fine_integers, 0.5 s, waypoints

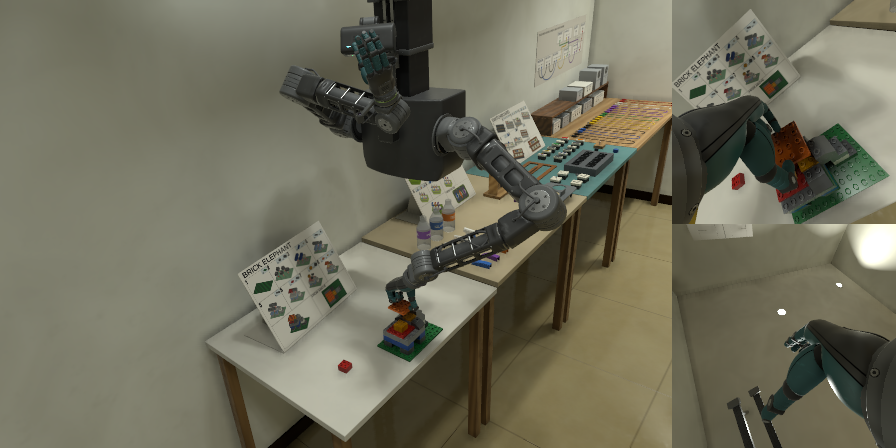R 396 159 1701, 11 -41 91, 63 73 25, 96, tips 15 -12 123, 21 106 124, 4 106 125, -13 107 122. L 299 168 888, -1 0 -100, 4 100 0, 33, tips 15 -14 110, 16 -79 109, 7 -45 63, -11 -43 55. Base. Camera 1350 999 1862, -62 -64 -44, -68 73 -11
39620,15922,170074,3684,2517,-6570,9600,1498,-1204,12307,2110,10564,12424,395,10633,12532,-1254,10669,12163,29940,16828,88830,-554,-31313,-18,3328,1472,-1372,10998,1551,-7875,10946,666,-4526,6293,-1077,-4322,5544,0,0,0

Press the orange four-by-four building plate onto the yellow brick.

39622,15929,170070,3683,2516,-6570,9600,1492,-1200,12307,2112,10562,12425,393,10631,12533,-1256,10666,12164,33680,18575,86705,522,-31385,-78,1786,1524,-2214,10904,1595,-7139,10794,669,-4528,6285,-1080,-4324,5536,-10,0,2
